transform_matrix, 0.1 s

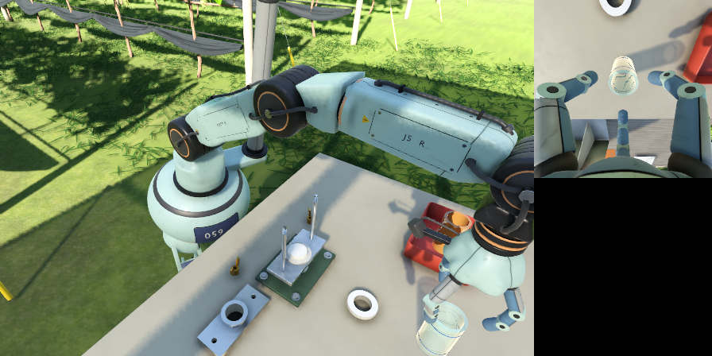R 607 194 124, 0 0 -100, 12 99 0, 80, tips 0 -48 147, 41 24 146, -42 24 147. Camera 705 -198 581, -70 39 -60, 49 87 0
matrix: -0.993 0.119 0.002 0.607 0.119 0.993 0.000 0.194 -0.002 0.000 -1.000 0.124; gripper: 0.080; thumb: 0.000 -0.048 0.147; index: 0.041 0.024 0.146; middle: -0.042 0.024 0.147

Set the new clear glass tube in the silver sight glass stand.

matrix: -0.993 0.119 0.002 0.607 0.119 0.993 -0.001 0.194 -0.002 0.000 -1.000 0.113; gripper: 0.075; thumb: 0.000 -0.043 0.147; index: 0.037 0.021 0.146; middle: -0.038 0.022 0.147
